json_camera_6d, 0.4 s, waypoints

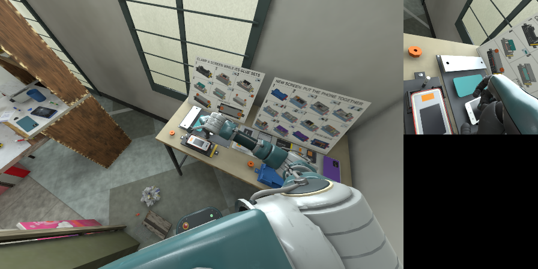R 14 -17 748, 1 54 84, -27 -81 52, 33, tips 15 14 110, 15 80 112, 6 43 74, -10 40 66, -22 39 59. Base. Head -18 57. Camera 691, 0 -54 -84
{"arm": {"position": [0.014, -0.017, 0.748], "rotation": [-0.964, 0.228, -0.137, -0.266, -0.809, 0.524], "gripper": 0.033, "thumb": [0.015, 0.014, 0.110], "index": [0.015, 0.080, 0.112], "middle": [0.006, 0.043, 0.074], "ring": [-0.010, 0.040, 0.066], "little": [-0.022, 0.039, 0.059]}, "base": [0.000, 0.000, 0.000], "head": [-0.321, 1.000]}

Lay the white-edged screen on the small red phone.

{"arm": {"position": [0.033, -0.038, 0.764], "rotation": [-0.758, 0.551, -0.349, -0.652, -0.635, 0.414], "gripper": 0.033, "thumb": [0.015, 0.013, 0.110], "index": [0.015, 0.081, 0.110], "middle": [0.006, 0.043, 0.074], "ring": [-0.010, 0.040, 0.066], "little": [-0.021, 0.039, 0.059]}, "base": [0.000, 0.000, 0.000], "head": [-0.321, 0.999]}
